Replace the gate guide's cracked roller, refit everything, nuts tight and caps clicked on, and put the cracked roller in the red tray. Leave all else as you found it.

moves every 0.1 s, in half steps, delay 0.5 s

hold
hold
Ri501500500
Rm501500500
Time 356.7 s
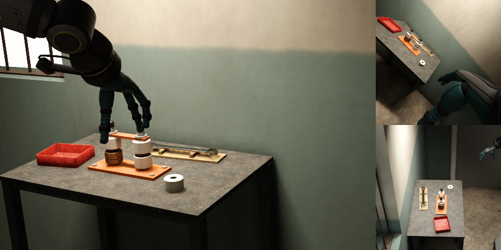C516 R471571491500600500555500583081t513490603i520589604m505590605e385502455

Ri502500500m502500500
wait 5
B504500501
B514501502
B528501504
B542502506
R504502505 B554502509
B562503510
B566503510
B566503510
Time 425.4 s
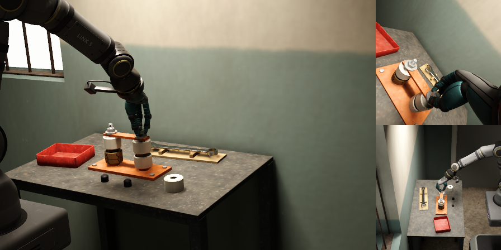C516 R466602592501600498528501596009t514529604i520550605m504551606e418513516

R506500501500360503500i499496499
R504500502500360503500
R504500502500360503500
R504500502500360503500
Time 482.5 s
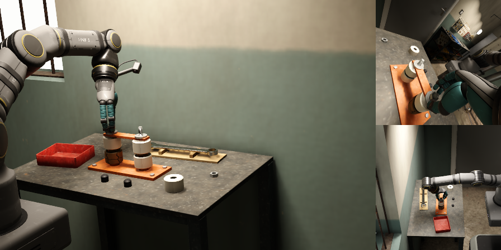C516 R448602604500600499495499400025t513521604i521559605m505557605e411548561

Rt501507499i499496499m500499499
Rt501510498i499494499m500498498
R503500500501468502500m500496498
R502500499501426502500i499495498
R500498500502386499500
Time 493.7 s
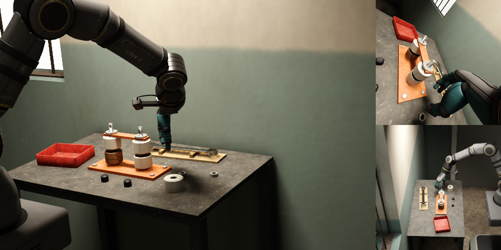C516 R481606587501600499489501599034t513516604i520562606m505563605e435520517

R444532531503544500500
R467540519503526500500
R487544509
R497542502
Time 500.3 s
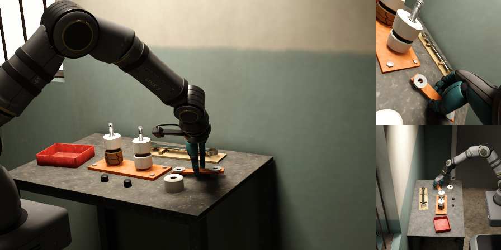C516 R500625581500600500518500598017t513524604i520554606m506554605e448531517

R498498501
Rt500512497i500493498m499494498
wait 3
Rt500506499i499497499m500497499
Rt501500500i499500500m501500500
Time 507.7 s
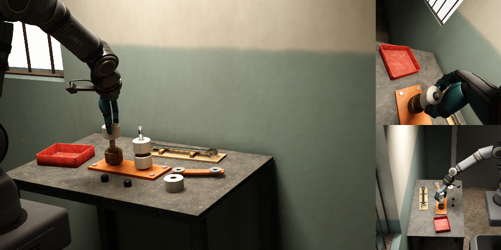C516 R447601604500600500502500600038t513513605i520563605m505562605e418513519

R444526457498436501500
R445560459500438500500
R451588464500446500500
R458608469500452500500
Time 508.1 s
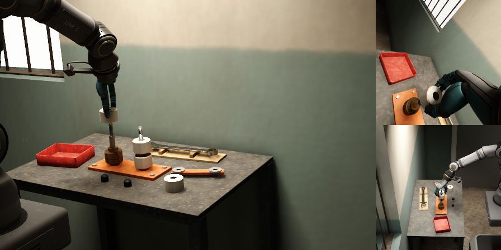C516 R446590603501600500496500600037t513513604i520563605m505563605e413511515

R464614472500458500500
R469612475498464501500
R476598481500472500500
R483578487500480500500
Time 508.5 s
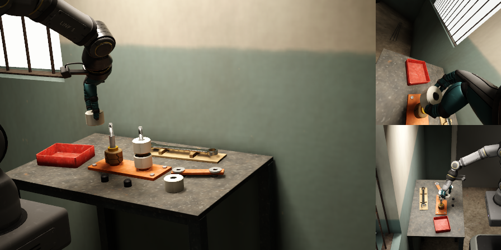C516 R438592597501600500467500594037t513513604i520563605m505563605e413511514

R490554493
R495532496
R499516498
hold
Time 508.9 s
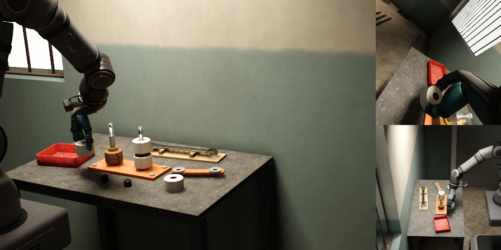C516 R432610593501600500444500583037t513513604i520563605m505563605e421514519

hold
hold
Rt500506500i500497500m500497500
Rt500501500i500499500m500499500
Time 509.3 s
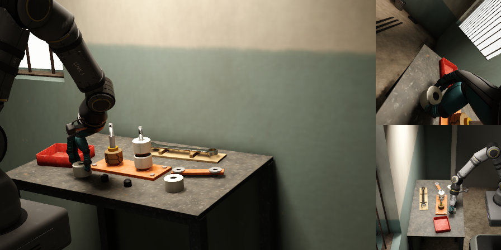C516 R429621591501600500437500578037t513513604i520563605m505563605e427518523

Rt500499500i500501500m500501500
Rt500499500i500502500m500502500
Rt500498500i500503500m500503500
Rt500497500i500503500m500503500
Rt500493500i500508500m500509500
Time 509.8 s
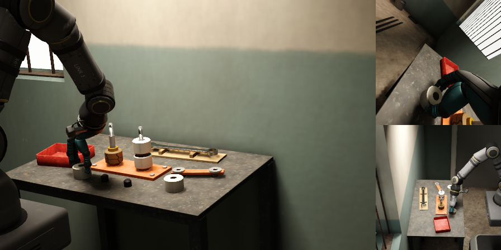C516 R429622591501600500437500578038t513512605i520564605m505563605e427518523

Rt500495500
hold
hold
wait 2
R500494500
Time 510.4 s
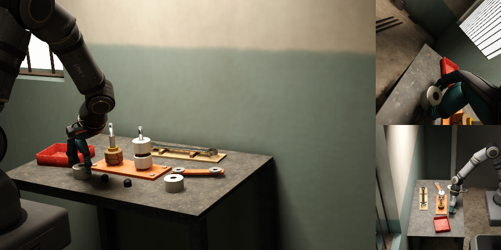C516 R429622591501600500437500578047t512508605i520568605m505567606e427518523

R502488499
R503476500
R505460504500504500500
R514442509500514500500
R526426518500528500500
R537414527500542500500
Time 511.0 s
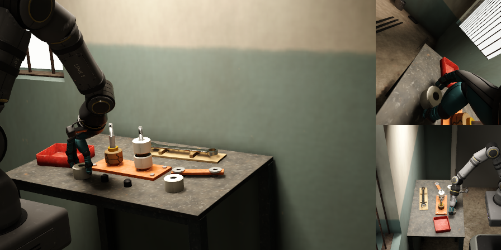C516 R429622591501600500437500578056t512505605i520573605m505573605e427518523

R549406536501552502500
R555410541501560502500
R562424544501566502500
R560454545500566500500
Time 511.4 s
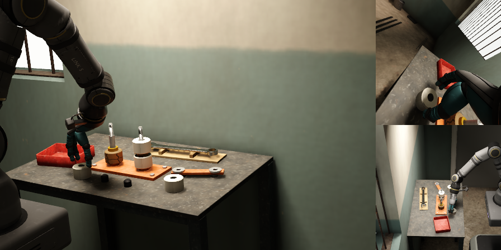C516 R430616591501600500439500579056t512505605i520573605m505574605e424516521

R557492540500560500500
R544530532500546500500
R527556520500528500500
R514570509500514500500
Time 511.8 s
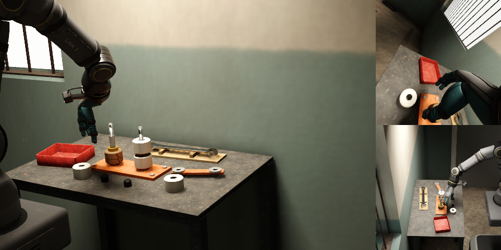C516 R437602596500600500461500592056t512505605i520573605m505574605e417513517

R504576502
R503572500
R502564499
R500550500
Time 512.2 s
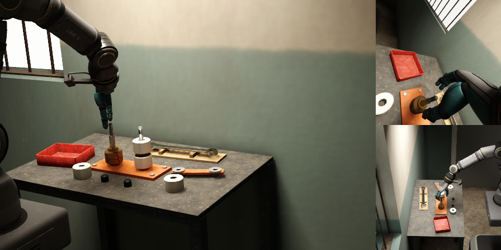C516 R446598603500600499495501600056t512505605i520573605m505574605e417513518

R500534500
hold
hold
hold
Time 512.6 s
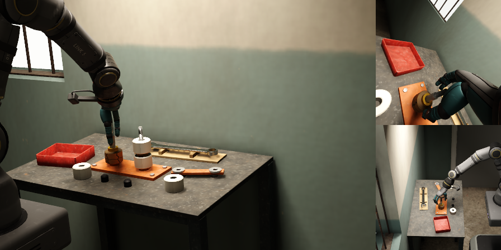C516 R448610604500600499501501600056t512505605i520573605m505574606e422516522

Rt500502500i500497500m501497500
Rt500508500i500492500m501492500
Rt500511500i500488500m500488500
Rt500503500i500497500m500496500
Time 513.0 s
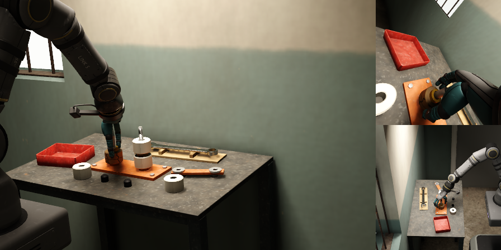C516 R448617604500600499501501600056t512505605i520573605m505574605e427518524

Rt500504499i500498499m500498499
Rt501508499i500497500m500498499
Rt501511499i500494500m500495499
R502494499
R502486499t501510499i499493499m500494499
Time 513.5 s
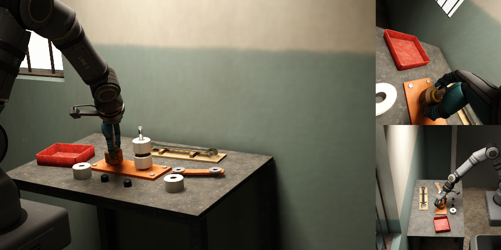C516 R447617604500600499501501600043t512511605i520567605m506567606e427518524

R502470499t501511499i499492499m500493499
R500456500
R500444500t500512498i499493499m500494499
R500438500
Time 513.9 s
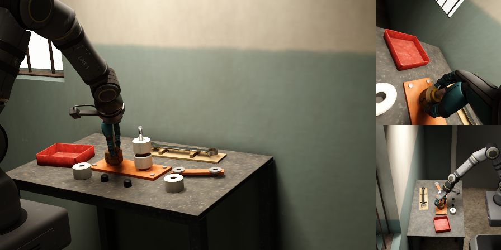C516 R448617604500600499501501600038t513514604i520565606m505564605e427518524

R500436500
R500436500
R502436499
R502436499
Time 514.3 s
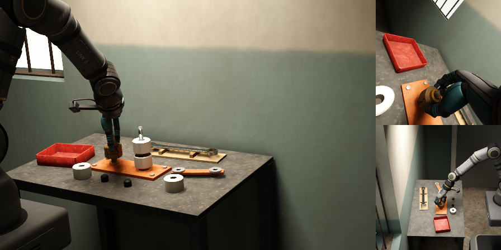C516 R448612604500600499501501600037t513513605i520564606m506563605e424517523

R502436499
R498440501
R486446508500494500500
R470456517500488500500
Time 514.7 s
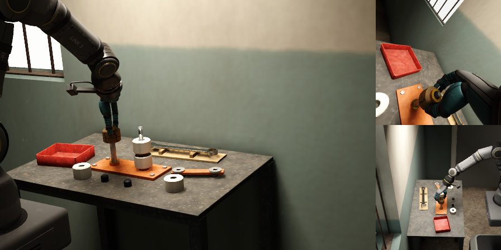C516 R447602604500600499501501600037t512514605i520564606m506563605e419514520

R448476531500476500500
R428500540500468500500
R415530547500462500500
R413552547501460502500
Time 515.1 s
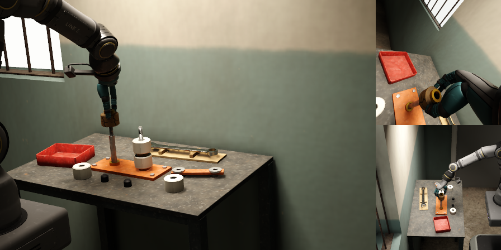C516 R447592604500600500501500600037t512513605i520564606m506563605e415512517

R413568547501462502500t502512498
R416576544501462502500
R420576544500464500500
R425572540500466500500
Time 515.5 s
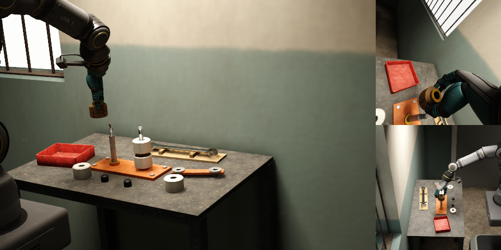C516 R439588609500600499488501599037t512513605i520564606m506563605e413512517

R439558532500472500500
R455542523501480502500
R475524513
Rt501508499i500495499m500496499
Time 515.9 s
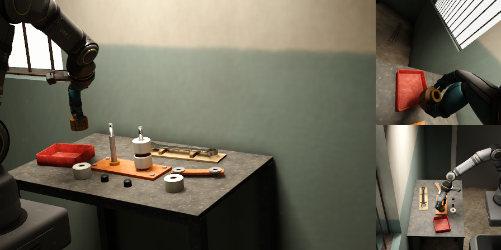C516 R424599617500600500466500594037t513513605i520564606m506563605e417515525

hold
R502498499502500499500t501510499
Rt501511498i499494499
Rt501513498m500495498
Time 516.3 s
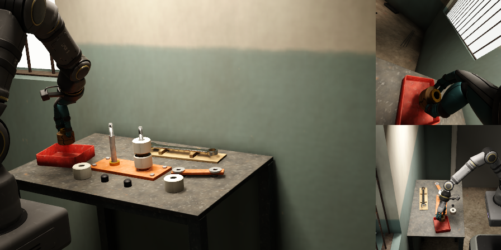C516 R414609622500600499452501588037t513513605i520564606m506563605e421521533

hold
R501504502t501512498
R501512502
R501526502
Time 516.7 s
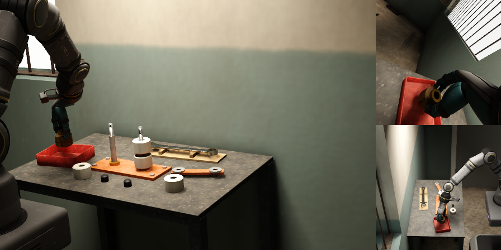C516 R413610622500600500451500587038t513513605i521564605m506563605e422521535

R503538500
R502544499
R502542499
R500534500
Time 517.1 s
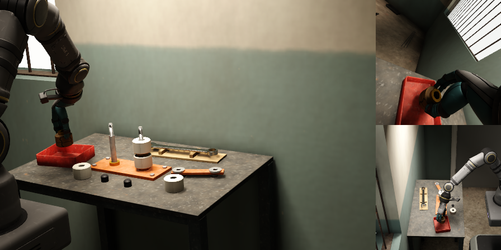C516 R413610622500600500451500587037t513513604i520564605m506563605e422521535

R500522500
R500512500
R502504499
R502502499
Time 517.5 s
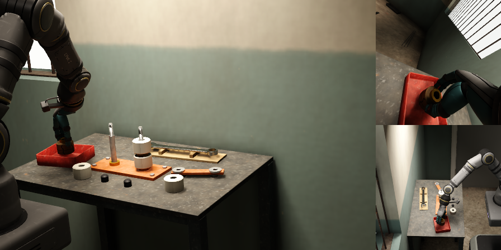C516 R414617622500600500451500587037t513513604i520564605m506563605e425524537

hold
hold
Rt500506500i500496500m500497500
Rt500499500i500499500m500499500
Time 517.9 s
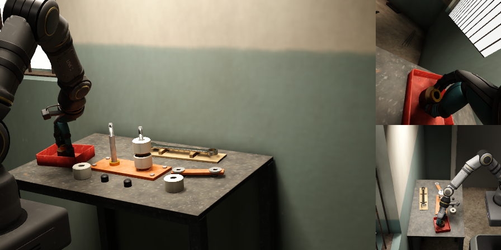C516 R413620623500600500451500587037t513513604i520564605m506563605e426526538

Ri500501500m500501500
Rt500499500i500502500m500502500
Rt500498500i500503500m500503500
Rt500497500i500503500m500503500
Rt500493500i500507500m500508500
hold
Rt500496500
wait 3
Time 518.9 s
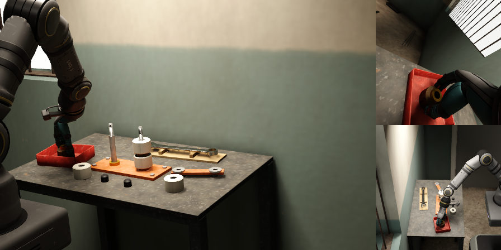C516 R414620622500600500451500587043t513511605i520567605m506566605e426526539

R500494500
R500488500
R503476498
R506462495
R516448488500502500500
R529438476500506500500e476466461
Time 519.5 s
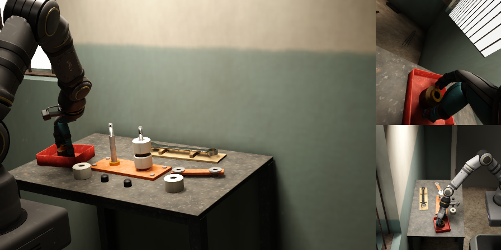C516 R413620622500600500451500587055t513505605i521573605m506573605e426526539

R548432460500510500500
R566428444500514500500
R577428436498516501500
R582430432498516501500
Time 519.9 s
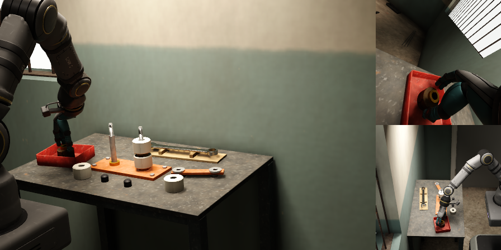C516 R414617622500600500451500587055t513505605i521573605m506573605e425524537

R584438428498516501500
R587448426500518500500
R590462424500520500500
R596478422499520498500
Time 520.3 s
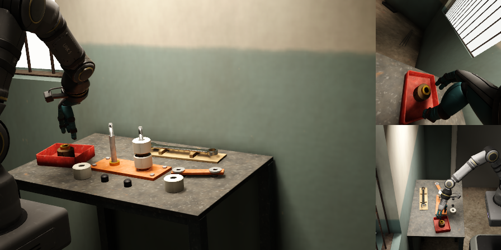C516 R420607617500600501455500589055t513505605i521573605m506573605e421518529

R598490421497520500500
R598498418497520500500
R598502418498520501500
R597506419500520500500
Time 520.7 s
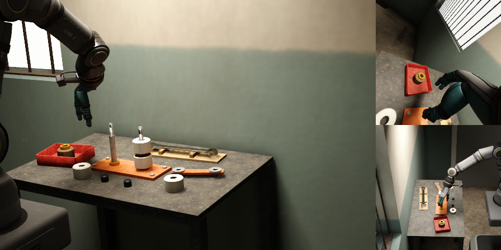C516 R436595604500600501466499594055t513505605i521573605m506573605e416512517

R595518420500520500500
R590532424500518500500
R587548426500518500500
R585560430500518500500
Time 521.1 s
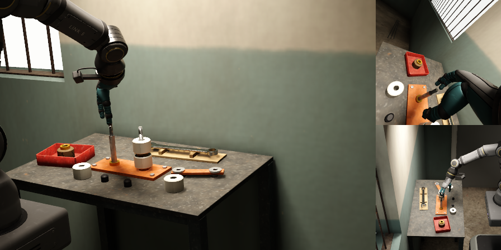C516 R449593593500600500475500597055t513505605i521573605m506573605e415512513

R582566432499518498500
R579568435499516498500
R569560442499514498500
R554546455500512500500
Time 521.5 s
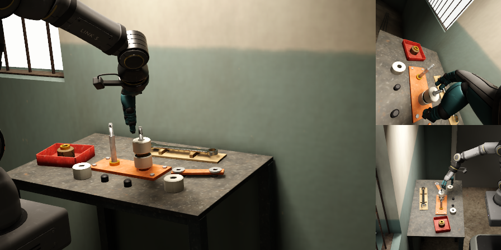C516 R465595580500600500486500599055t513505605i521573605m506573605e418512511

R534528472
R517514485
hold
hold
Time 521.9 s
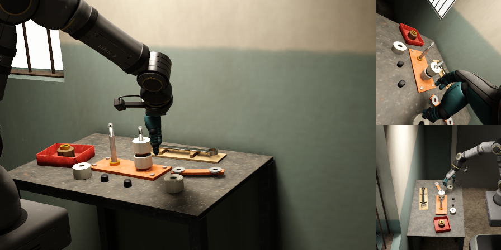C516 R479606569500600500496500600055t513505605i521573605m506573605e426515511

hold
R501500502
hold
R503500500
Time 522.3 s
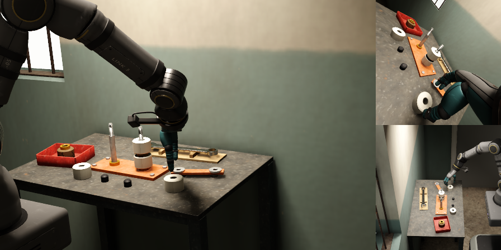C516 R486612562500600500501500600055t513505605i521573605m506573605e432517511

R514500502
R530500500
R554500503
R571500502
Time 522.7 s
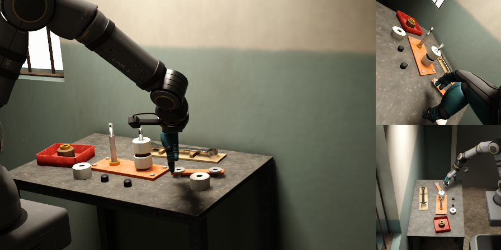C516 R486612562500600500501500600055t513505605i521573605m506573605e432517511

R572498504
R560500503
R534500502
R516500501
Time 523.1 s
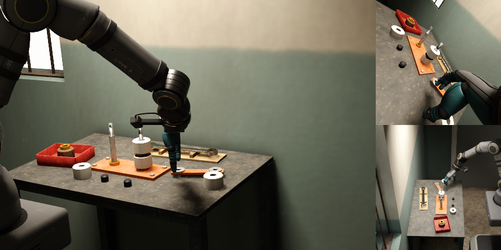C516 R488612562500600500501500600055t513505605i521573605m506573605e433518511

hold
hold
hold
R508500501500492500500
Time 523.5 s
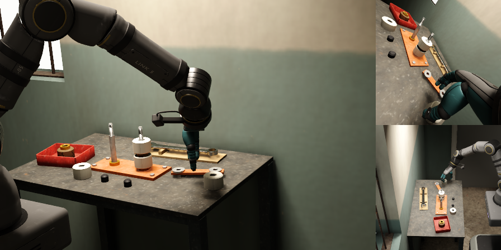C516 R500612563500600500501500600055t513505605i521573605m506573605e441523513

R516500501500480500500
R530500503500462500500
R538500502500450500500
R536500501500452500500
R530500500497460500500
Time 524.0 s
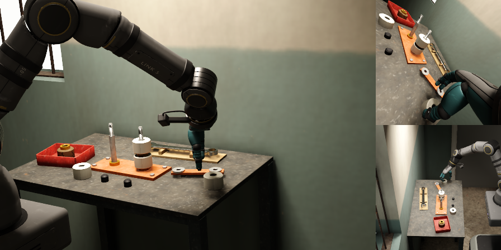C516 R501612563500600500501500600055t513505605i521573605m506573605e441524513

R517500500
R508500501500488500500
hold
R500498500
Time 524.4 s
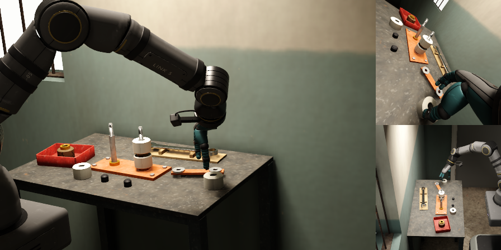C516 R504612563500600500485500599055t513505605i521573605m506573605e447528514

hold
hold
hold
R500510500
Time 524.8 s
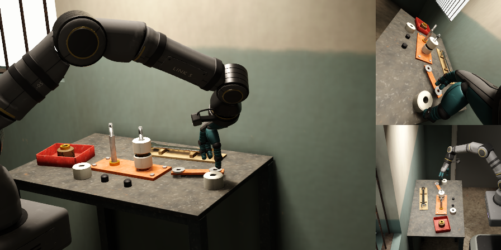C516 R508612563500600499467501595055t513505605i521573605m506573605e452535515

R500522500
R500538500
R501546502
R501544502
R501532502
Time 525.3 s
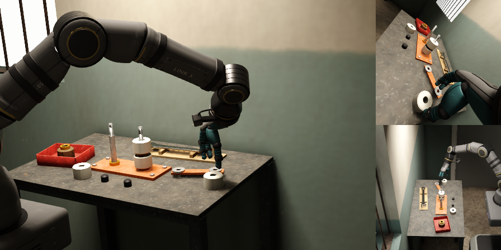C516 R508612563500600500467500594055t513505605i521573605m506573605e452535515

hold
R500506500
hold
hold
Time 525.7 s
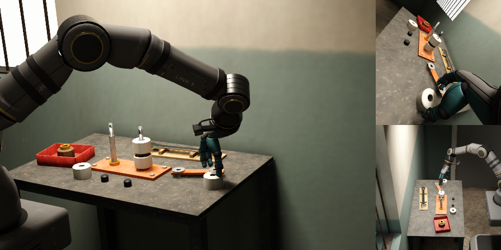C516 R508618563500600500467500594055t513505605i521573605m506573605e453537515

hold
Rt500503500i499498500m500497500
Rt500509500i499492500m500492500
Rt500512500i500488500m500488500
Rt500504500i500499500m500499500
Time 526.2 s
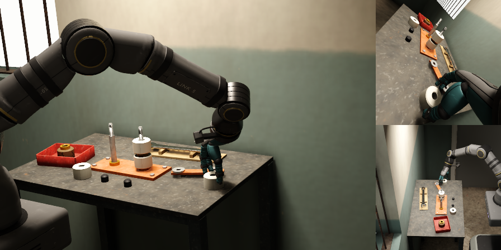C516 R508621563500600500467500594055t513505605i521573605m506573605e455538516

Ri500499500m500499500
Rt500502500i500498500m500499500
Rt501506499i500494499m499495499
Rt501511499i500493499m499493499
R498498501
R495492504500502500500t501511498i499493499
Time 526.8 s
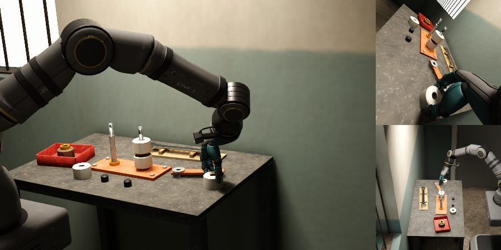C516 R508621563500600500467500594041t513513605i520566606m506566605e455538516

R487482509t500511498m500495499
R470464520500506500500
R450450534500508500500
R434434546500512500500
R421428555500512500500
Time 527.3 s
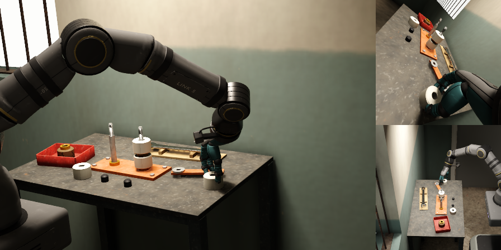C516 R508621563500600500467500594037t513514605i520564605m505564605e455538516

R415424557500514500500
R414426558500514500500
R414426558498514501500
R415426560498514501500
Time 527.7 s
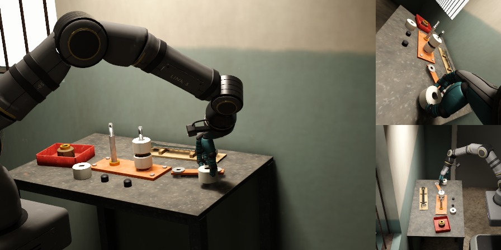C516 R504617566500600500469500595037t512514604i520564605m505564605e451534516

R414424558498514501500
R414426558501514502500
R414432558501514502500
R412442559501514502500
